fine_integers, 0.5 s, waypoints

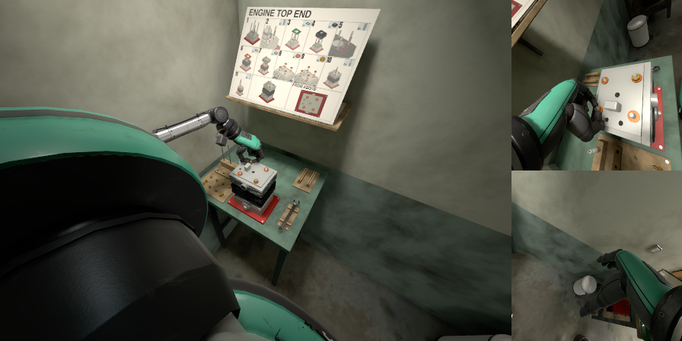R 376 -439 494, 0 0 -100, 100 0 0, 96, tips 15 -12 123, 21 106 124, 4 106 125, -13 107 122, -28 104 102. L 410 409 184, 0 1 -100, -72 69 1, 2, tips 18 -34 106, 18 -57 108, 7 -44 64, -9 -41 57, -21 -40 52. Base. Head 43 45. Camera 62 56 640, 51 48 -71, 68 -73 -1
37601,-43935,49368,22205,22209,14,9600,1493,-1205,12306,2112,10564,12424,394,10632,12533,-1255,10668,12163,-2815,10435,10223,41005,40887,18407,-12329,28869,118,150,1820,-3421,10637,1849,-5739,10849,667,-4404,6389,-942,-4061,5713,-2134,-4045,5200,0,0,0,7509,7844

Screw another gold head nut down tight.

37768,-43977,49306,22215,22218,-2,9600,1492,-1200,12307,2112,10562,12425,393,10631,12533,-1256,10666,12164,-2816,10434,10224,41161,40616,18180,-9737,29795,73,50,2096,-6002,8813,2460,-3258,8727,667,-4505,6309,-1007,-4324,5546,-2116,-4094,5146,12,-13,-6,7510,7841
